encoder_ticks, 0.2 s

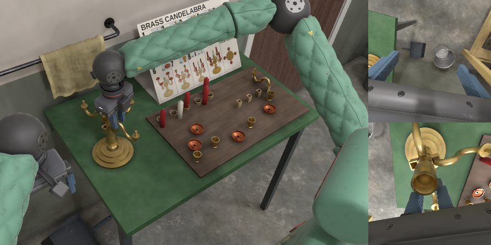R joints 123 8 -111 92 -57 78 55, 706 173 183, -1 -4 -100, 32 -95 4, 23. L joints 158 79 -125 123 117 -110 45, 499 470 300, 0 0 -100, 0 100 0, 110. Torso joints 441. Base. Camera 21 532 1019, 50 -46 -74, -62 -79 7
3451,2141,790,3092,1399,2939,2670,23,3846,2948,623,3447,3381,793,2559,110,441,0,0,2048

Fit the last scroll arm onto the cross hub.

3458,2167,807,3101,1400,2958,2617,23,3846,2947,623,3447,3382,794,2560,110,441,0,0,2048
